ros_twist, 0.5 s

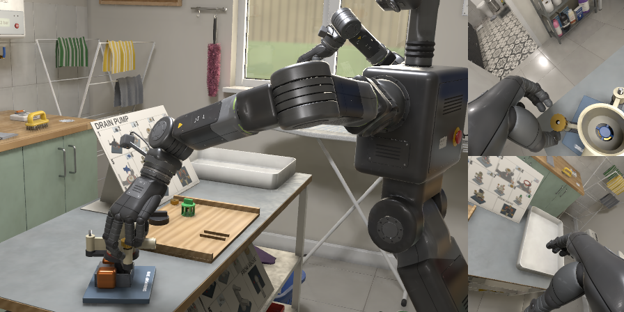R 391 -190 370, 0 0 -100, 100 0 0, 96, tips 15 -12 123, 21 106 124, 4 106 125, -13 107 122, -28 104 102. L 284 640 127, 12 -7 -99, 10 -99 8, 38, tips 15 -17 125, 23 -70 125, 6 -70 126, -10 -40 66, -21 -39 60. Base. Camera -451 1282 539, 59 -77 -23, -79 -61 4

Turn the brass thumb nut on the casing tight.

right_twist: {linear: {x: -0.002, y: 0.000, z: 0.001}, angular: {x: 0.00, y: 0.00, z: 0.00}}
right_gripper: {position: 0.096}
right_thumb: {thumb_x: 0.000, thumb_y: 0.000, thumb_z: 0.000}
right_index: {index_x: 0.000, index_y: 0.000, index_z: 0.000}
right_middle: {middle_x: 0.000, middle_y: 0.000, middle_z: 0.000}
right_ring: {ring_x: 0.000, ring_y: 0.000, ring_z: 0.000}
right_little: {little_x: 0.000, little_y: 0.000, little_z: 0.000}
left_twist: {linear: {x: 0.029, y: 0.036, z: 0.000}, angular: {x: 0.00, y: 0.00, z: 0.00}}
left_gripper: {position: 0.030}
left_thumb: {thumb_x: 0.003, thumb_y: -0.010, thumb_z: -0.001}
left_index: {index_x: 0.000, index_y: 0.000, index_z: 0.000}
left_middle: {middle_x: 0.000, middle_y: 0.000, middle_z: 0.000}
left_ring: {ring_x: 0.000, ring_y: 0.000, ring_z: 0.000}
left_little: {little_x: 0.000, little_y: 0.000, little_z: 0.000}
cmd_vel: {linear: {x: 0.000, y: 0.000}, angular: {z: 0.002}}
